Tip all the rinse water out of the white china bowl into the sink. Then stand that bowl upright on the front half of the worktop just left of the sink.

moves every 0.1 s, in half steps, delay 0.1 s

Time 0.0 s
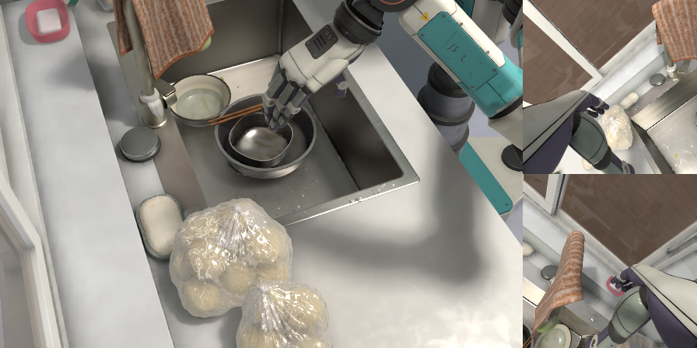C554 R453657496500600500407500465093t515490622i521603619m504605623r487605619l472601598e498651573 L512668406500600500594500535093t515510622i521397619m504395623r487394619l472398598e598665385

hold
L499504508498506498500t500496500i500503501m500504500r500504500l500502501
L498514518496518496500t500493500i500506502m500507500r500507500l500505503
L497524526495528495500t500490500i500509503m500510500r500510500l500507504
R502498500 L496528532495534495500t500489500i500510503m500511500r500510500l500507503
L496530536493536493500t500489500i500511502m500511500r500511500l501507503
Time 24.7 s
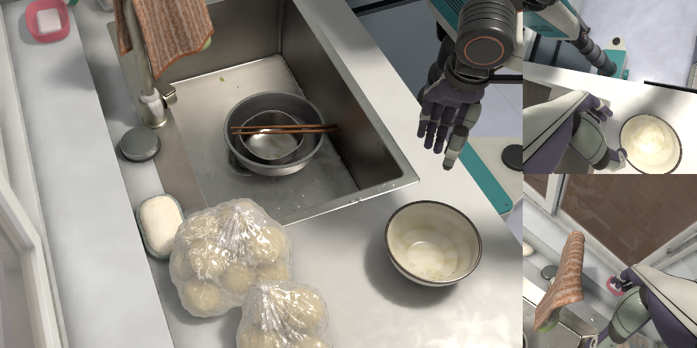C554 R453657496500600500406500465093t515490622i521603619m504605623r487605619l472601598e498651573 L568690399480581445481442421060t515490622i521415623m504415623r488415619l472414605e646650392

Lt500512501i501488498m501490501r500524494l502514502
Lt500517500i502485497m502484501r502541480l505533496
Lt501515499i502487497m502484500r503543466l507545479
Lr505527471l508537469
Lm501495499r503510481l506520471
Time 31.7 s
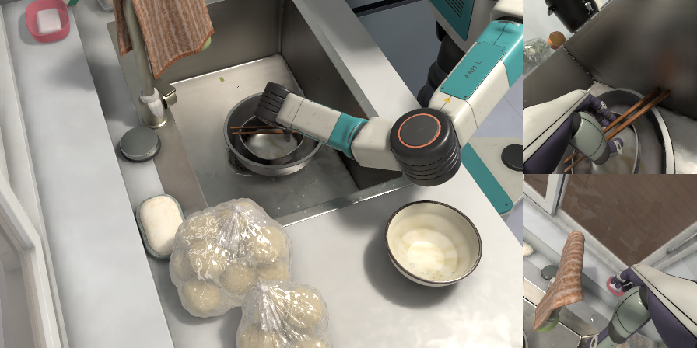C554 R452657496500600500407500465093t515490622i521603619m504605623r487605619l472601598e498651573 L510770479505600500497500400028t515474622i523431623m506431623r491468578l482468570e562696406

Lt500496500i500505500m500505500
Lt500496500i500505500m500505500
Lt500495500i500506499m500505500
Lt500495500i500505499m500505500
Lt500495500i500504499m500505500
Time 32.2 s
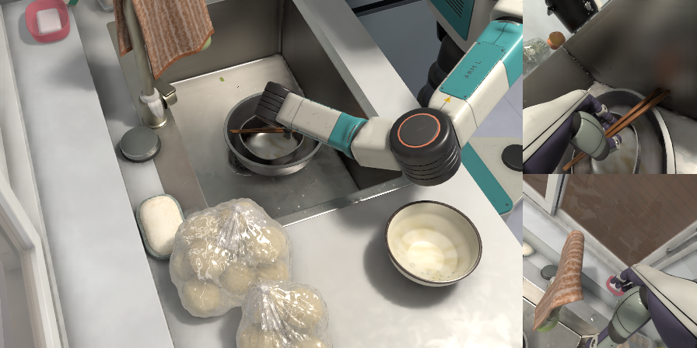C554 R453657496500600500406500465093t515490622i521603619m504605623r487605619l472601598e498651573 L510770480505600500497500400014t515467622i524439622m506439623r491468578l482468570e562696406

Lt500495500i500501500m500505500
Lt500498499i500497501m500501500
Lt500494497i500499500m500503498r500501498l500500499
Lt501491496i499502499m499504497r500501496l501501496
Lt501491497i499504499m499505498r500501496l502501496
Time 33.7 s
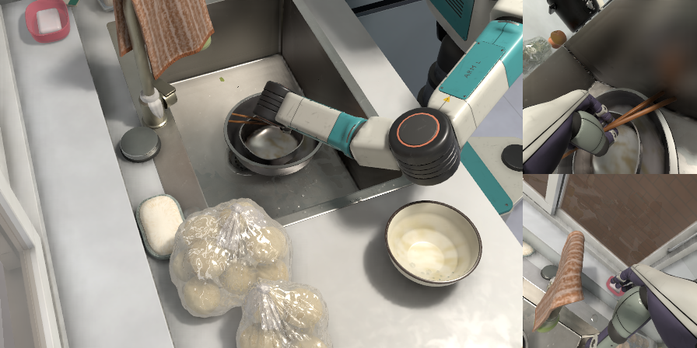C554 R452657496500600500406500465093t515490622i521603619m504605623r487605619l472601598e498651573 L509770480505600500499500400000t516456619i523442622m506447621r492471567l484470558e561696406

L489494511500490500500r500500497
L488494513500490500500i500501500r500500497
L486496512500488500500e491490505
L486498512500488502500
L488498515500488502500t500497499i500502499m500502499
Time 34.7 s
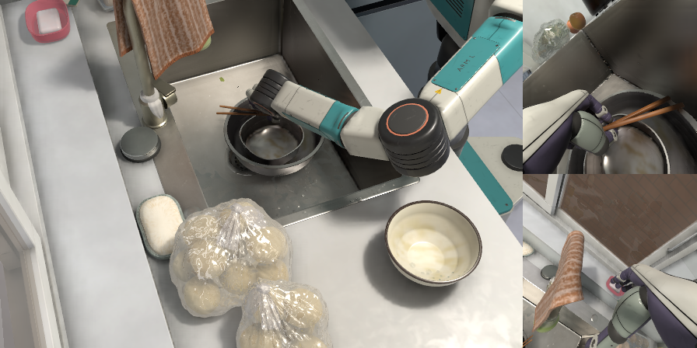C554 R452657496500600500406500465093t515490622i521603619m504605623r487605619l472601598e498651573 L502769487505600501521500402000t516455619i523443622m506447621r492472565l483469557e557694410

L488498517500486500500m500502500
L488498517500488500500i500502500
L488498515500488502500
L488500515500488502500t500497499m500502499
L488500515500488500500e487490511
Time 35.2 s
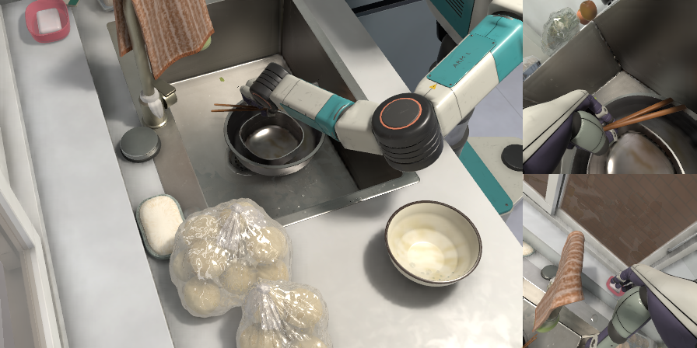C554 R453657496500600500406500465093t515490622i521603619m504605623r487605619l472601598e498651573 L499768491504600502532500405000t516456619i523444621m506448622r492472564l483469557e555693412

L488500515500488500500
L490498513500490500500m500502499
L493498511500492500500
L495498507500494500500
hold
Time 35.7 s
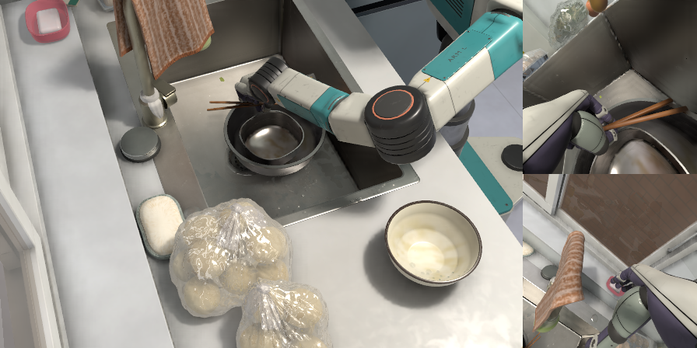C554 R453657496500600500406500465093t515490622i521603619m504605623r487605619l472601598e498651573 L496768495505600502541500409000t516455619i523444621m506448621r492472564l483469557e552691414

hold
hold
hold
R502498500 L502498500
L500500498
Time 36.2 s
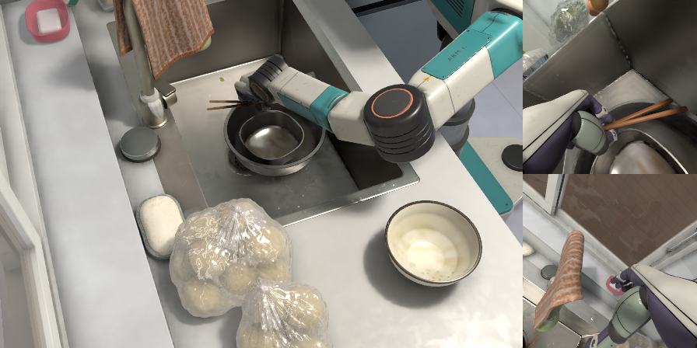C554 R453657497500600500406500465093t515490622i521603619m504605623r487605619l472601598e498651573 L496768495505600502542500409000t516455619i523444621m506448621r492472564l483469557e552691415

L498500496
hold
L500498498
hold
hold
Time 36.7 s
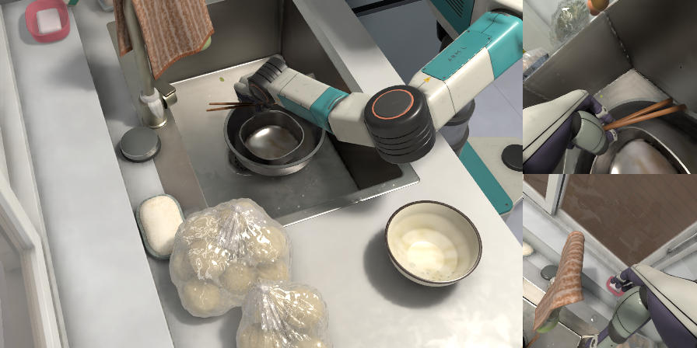C554 R452657496500600500407500464093t515490622i521603619m504605623r487605619l472601598e498651573 L496768494505600502542500409000t516455619i523444621m506448621r492472564l483469557e552691414

R502498502
hold
hold
L504500502500496500500
L507500505500492500500
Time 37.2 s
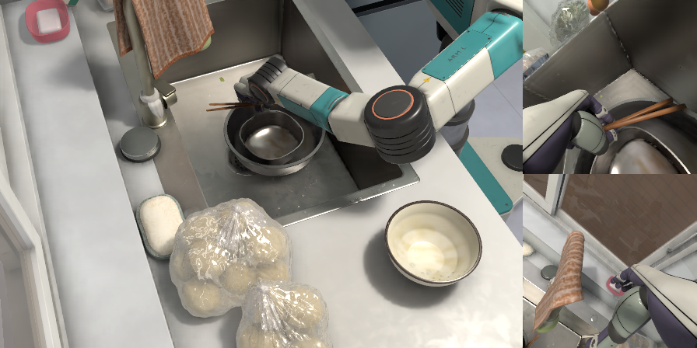C554 R452657496500600500407500465093t515490622i521603619m504605623r487605619l472601598e498651573 L496769495505600502543500410000t516455619i523444621m506448621r492472564l483469557e552691414

L509500505500490500500
L508500503500490500500
L508500503500492500500
L508500503500492500500
L506498503
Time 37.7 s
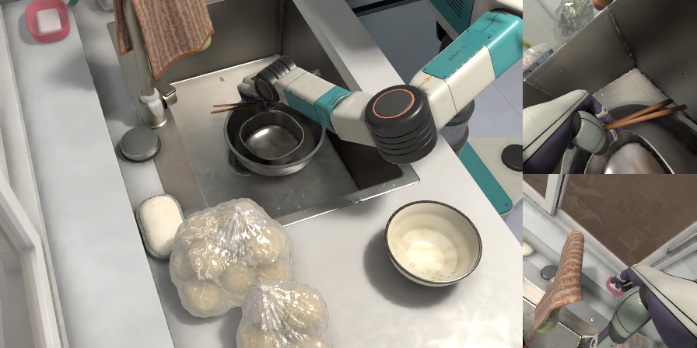C554 R452657496500600500407500465093t515490622i521603619m504605623r487605619l472601598e498651573 L498769496505600502550500413000t516455619i523444621m506448621r492472564l483469557e552690413

hold
R500500500 L500498500
R498500502 L498500502
hold
hold
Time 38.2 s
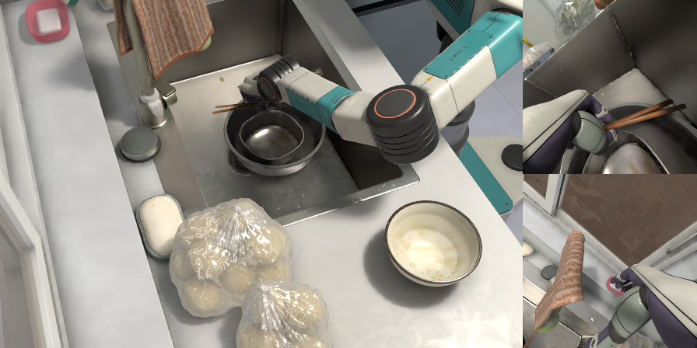C554 R453657496500600500406500465093t515490622i521603619m504605623r487605619l472601598e498651573 L498769496505600502551500414000t516455619i523444621m506448621r492472564l483469557e553690413

Lt499503501i500497501m500497501r500499502l500500502
Lt499513502i501490501m501487501r500500503l500500505
Lt499520502i500485501m500483501r499499509l499499511
Lt499518502i500487501m500484501r499499507l500499508
Li500493500
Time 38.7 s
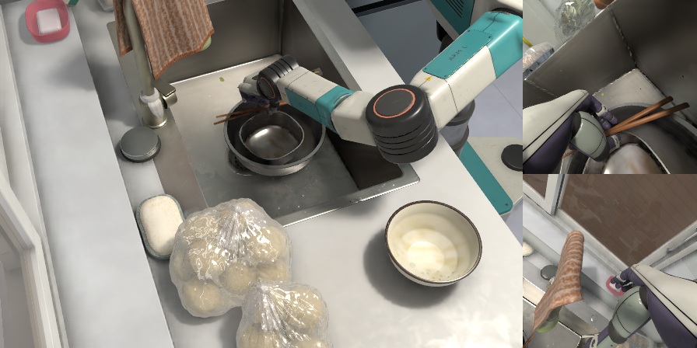C554 R452657496500600500406500465093t515490622i521603619m504605623r487605619l472601598e498651573 L498769496505600502551500414027t515473622i524430624m506432623r492470573l482469565e552690413

Lm500496500r500499503l500499502
Lr500499503l500499502
Lr500499503l500499502
Ll500500504
hold
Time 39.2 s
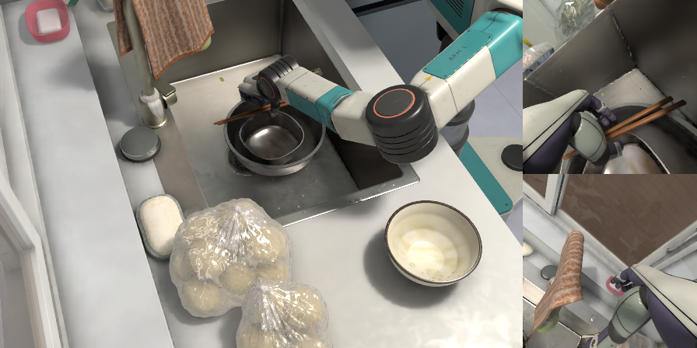C554 R452657496500600500406500465093t515490622i521603619m504605623r487605619l472601598e498651573 L498769496505600502551500414035t514477622i524428623m506428623r491469577l482468568e552690413

Ll500500502
hold
hold
hold
hold
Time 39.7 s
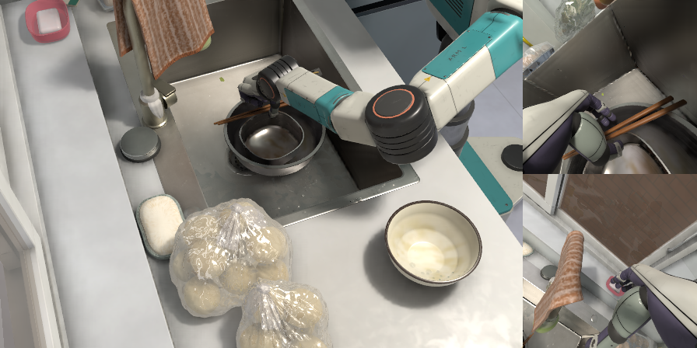C554 R452658496500600500406500465093t515490622i521603619m504605623r487605619l472601598e498651573 L498769496505600503551500414035t514477622i524428623m506428623r492469578l482468570e552690413

L506498501
L504500498
hold
hold
hold
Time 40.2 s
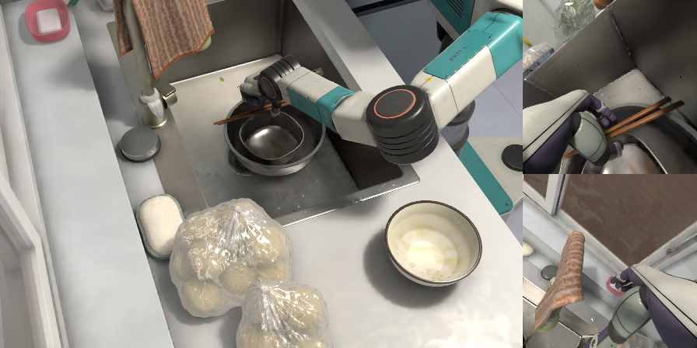C554 R453657496500600500407500464093t515490622i521603619m504605623r487605619l472601598e498651573 L499769496505600502551500414035t514477622i524428623m506428623r492469578l482468570e553690413

L500478500t501502500i500497500m500497500e498482496
L502458500t501506500i500494500m500494500e499470492
R502498504 L504442498t500507500i500493500m500493500e504464486
L509434493500504500500i500495500e508462483
L520424482500510500500
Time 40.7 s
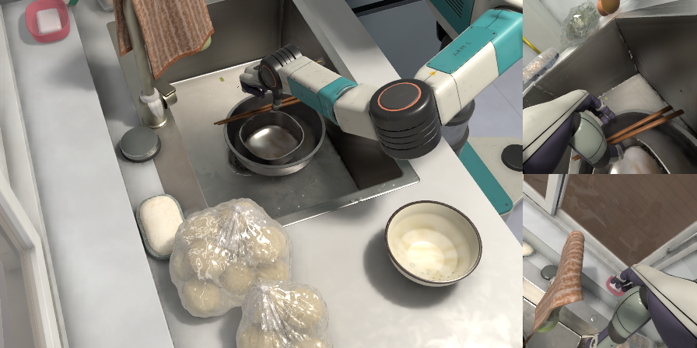C554 R452657496500600500407500465093t515490622i521603619m504605623r487605619l472601598e498651573 L500757495504600502550500413048t515484622i524421623m506421623r491469578l482468570e553682410

L531416473500516500500
L536412466500518500500
L536412464500518500500
L536412464500518500500e542460465
L536416466500518498500e538462472
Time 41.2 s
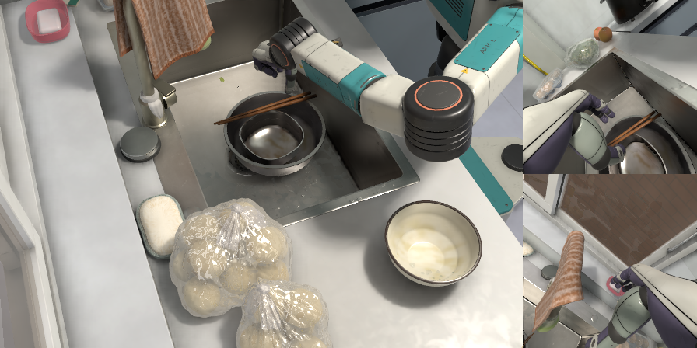C554 R452657496500600500406500465093t515490622i521603619m504605623r487605619l472601598e498651573 L508736487504600502537500407049t515484622i524420623m506420623r491469578l482468570e561674402

L532428472500516498500e531472479
R502498500 L527446479500514498500e522482486
L513472489
L502490498
hold
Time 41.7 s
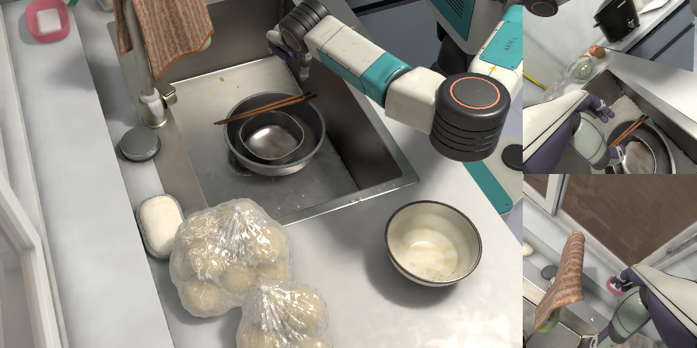C554 R452657496500600500407500465093t515490622i521603619m504605623r487605619l472601598e498651573 L514722482505600502527500404049t515484622i524420623m506420623r491469578l482468570e570667397

R502498500
L500500500
hold
L498500500
L498500500
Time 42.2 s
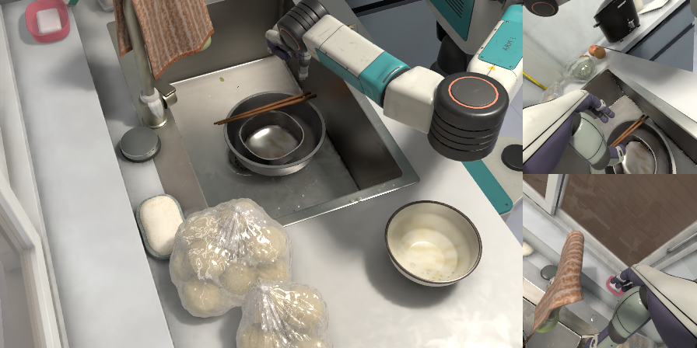C554 R452657496500600500406500465093t515490622i521603619m504605623r487605619l472601598e498651573 L514722482505600502527500404049t515484622i524420623m506420623r491469578l482468570e569667397

L498500500
hold
hold
hold
hold
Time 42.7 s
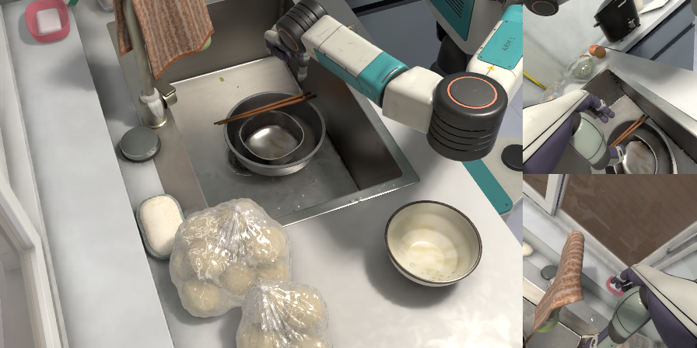C554 R452657496500600500406500465093t515490622i521603619m504605623r487605619l472601598e498651573 L513722482505600502527500404049t515484622i524420623m506420623r491469578l482468570e569667397

hold
hold
hold
hold
hold
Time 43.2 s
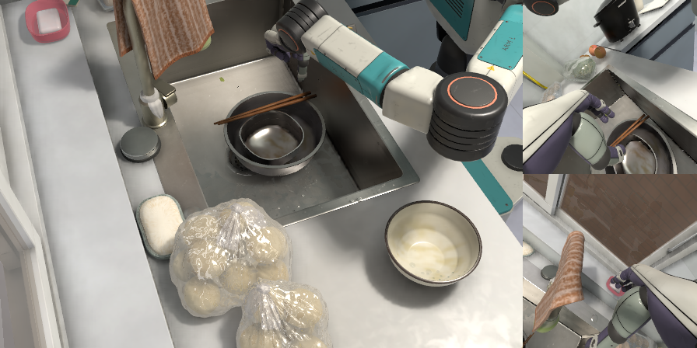C554 R452657496500600500407500465093t515490622i521603619m504605623r487605619l472601598e498651573 L513722482505600502527500404049t515484622i524420623m506420623r491469578l482468570e569667397

hold
hold
hold
L500500498
hold
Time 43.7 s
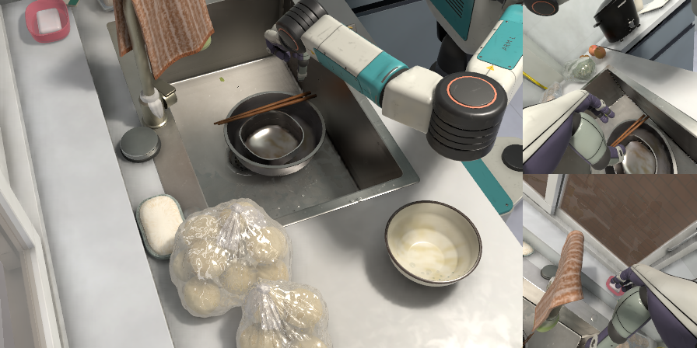C554 R452657496500600500406500465093t515490622i521603619m504605623r487605619l472601598e498651573 L513722482505600502527500404049t515484622i524420623m506420623r491469578l482468570e569667397

hold
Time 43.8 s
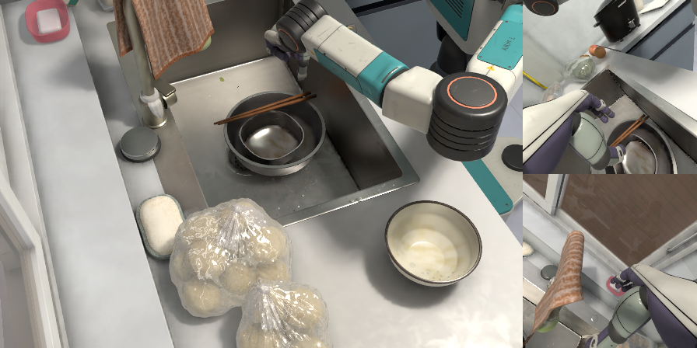C554 R452657496500600500406500465093t515490622i521603619m504605623r487605619l472601598e498651573 L513722482505600502527500404049t515484622i524420623m506420623r492469578l482468570e569667397

hold
hold
hold
hold
hold
hold
hold
hold
hold
hold
hold
hold
L500500502
L500500502
hold
hold
hold
hold
hold
hold
hold
hold
hold
hold
hold
hold
hold
hold
L502498500
hold
L500500498
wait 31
R504498504 L502498502
hold
hold
hold
hold
hold
hold
hold
hold
hold
hold
hold
hold
hold
hold
hold
hold
hold
R502498500
R500500502 L500500502
R500498502
L502498500
hold
hold
hold
hold
hold
hold
hold
hold
hold
hold
hold
hold
hold
hold
R504498500
hold
hold
hold
hold
hold
R500500498
R500498500
hold
hold
hold
R502500500
hold
hold
hold
hold
hold
hold
hold
hold
hold
hold
hold
hold
hold
hold
hold
hold
L500500500
hold
hold
hold
hold
hold
hold
hold
hold
hold
R502498500
hold
R500498500
R500500498
hold
hold
R500498500
hold
R502498502 L502498502
done
